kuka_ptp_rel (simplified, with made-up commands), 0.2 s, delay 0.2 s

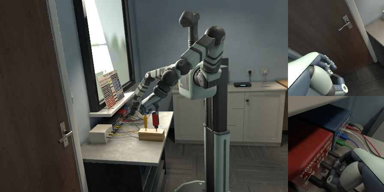R joints 76 58 36 57 26 16 60, 429 -656 41, 57 -9 -82, -45 -87 -22, 0, tips 15 30 90, 16 45 92, 6 37 58, -9 34 52. L joints 169 34 -23 107 -7 -26 -39, 478 381 406, -3 -17 -99, -99 16 0, 13, tips 14 -21 91, 14 -58 92, 6 -37 62, -8 -34 56. Torso joints 833. Base. Camera 700 1271 739, -22 -94 -25, -97 24 -8

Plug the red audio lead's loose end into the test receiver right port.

R: PTP_REL {A1 -0.03, A2 -0.41, A3 0.24, A4 -1.15, A5 0.04, A6 -1.21, A7 -0.09}
R: SET_thumb({thumb_x 0.0, thumb_y 1.1, thumb_z -0.9})
R: SET_index({index_x 0.0, index_y -1.0, index_z -0.9})
R: SET_middle({middle_x 0.0, middle_y 0.0, middle_z -1.0})
R: SET_ring({ring_x 0.0, ring_y 1.0, ring_z -1.9})
L: PTP_REL {A1 -0.15, A2 0.00, A3 0.11, A4 -0.11, A5 0.01, A6 -0.01, A7 0.05}
L: GRIP(14.1)
SET_base({forward 0.0, left 0.1, turn_left -0.05})
